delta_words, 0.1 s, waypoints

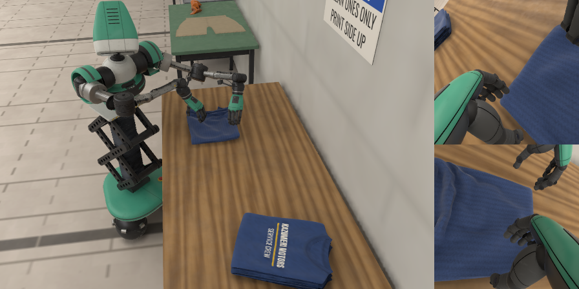R -158 1124 1779, -17 98 12, 94 20 -29, 64, tips 15 8 124, 21 86 125, 4 86 125, -13 87 121, -27 89 109. L 49 1120 1742, 2 99 14, 26 -14 96, 64, tips 15 -7 124, 21 -86 125, 4 -86 125, -13 -87 122, -27 -89 109. Base. Camera 2019, -2 60 80, 100 3 0

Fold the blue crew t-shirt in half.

R down 2 near 27 cw 12 tipleft 2 open 1t500500500i500500500m500500500r500500500l500500500 L right 2 down 2 near 13 ccw 1 close 1t500500500i500500500m500500500r500500500l500500500 B500500500
